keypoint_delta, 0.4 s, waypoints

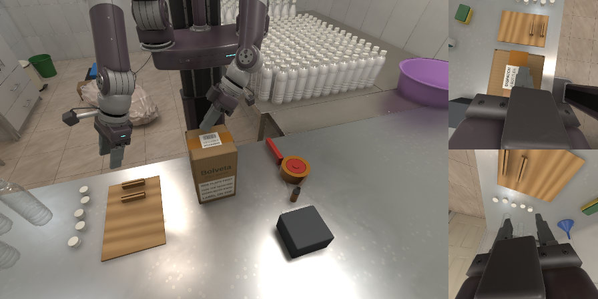R -321 439 410, -35 92 -16, 69 14 -71, 50. L -60 412 509, -56 78 -28, -28 14 95, 0. Base. Camera 690, -1 71 71, 100 1 0

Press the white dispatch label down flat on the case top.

R500501499 L504522495500500505502499496 B500500500
